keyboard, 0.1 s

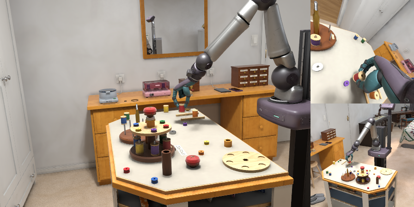R 114 320 1321, 1 100 1, -85 0 53, 23, tips 15 28 124, 24 65 125, 6 66 125, -10 41 57, -22 41 52. Base. Camera 432, -1 23 97, 100 5 0

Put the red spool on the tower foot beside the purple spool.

> a19 r3 s11 x15 ring -1 1 -1
